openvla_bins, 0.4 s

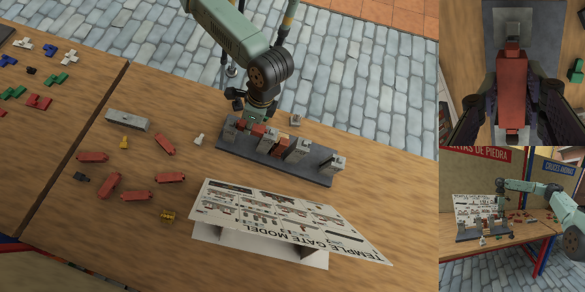R 88 -62 682, -5 36 93, 34 -87 36, 27. Base. Camera 761, 5 -36 -93

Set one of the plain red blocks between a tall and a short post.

128 131 135 128 128 128 37 128 128 128
